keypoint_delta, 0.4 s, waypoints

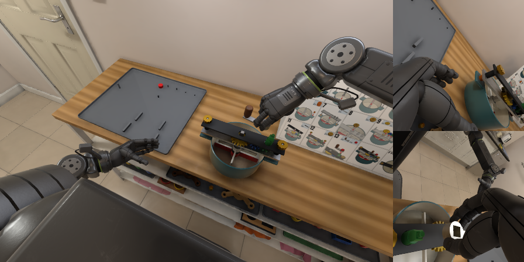R 190 371 294, -9 98 17, -90 -1 -43, 21, tips 14 23 104, 20 56 105, 6 57 105, -8 36 47, -18 35 43. L -141 464 261, 99 3 -12, -10 -36 -93, 81, tips 13 10 103, 18 -89 104, 3 -90 105, -11 -90 102, -24 -88 86. Base. Camera 590, 0 81 59, 100 0 0

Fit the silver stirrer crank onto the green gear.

R499500500487499492515499506t502514496i498491498m500495498r500499500l500500500 L500500500 B497470499
